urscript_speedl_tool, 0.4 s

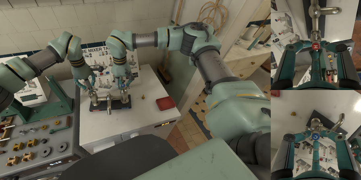R -68 450 431, 0 100 0, -99 0 -11, 30, tips 0 -24 146, 20 11 147, -19 11 147. L -248 450 414, 0 100 0, 55 0 -84, 31, tips 0 23 147, 20 -12 146, -20 -12 146. Base. Head -22 49. Camera 1478, 0 75 66, 100 0 0

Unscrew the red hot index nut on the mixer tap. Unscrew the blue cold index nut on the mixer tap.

speedl(in_tool([0.002, -0.001, 0.003, 0.00, 0.00, 0.00]), a=5) # right
rq_move(242) # right
set_thumb([0.000, 0.009, 0.003]) # right
set_index([-0.010, -0.007, 0.000]) # right
set_middle([0.006, -0.004, -0.001]) # right
speedl(in_tool([0.000, 0.002, 0.003, 0.00, 0.00, 0.00]), a=5) # left
rq_move(241) # left
set_thumb([0.000, -0.001, -0.001]) # left
set_index([-0.005, 0.002, 0.000]) # left
set_middle([0.012, 0.008, 0.000]) # left
set_base([0.000, 0.000, 0.000])
set_head([0.00, 0.00])
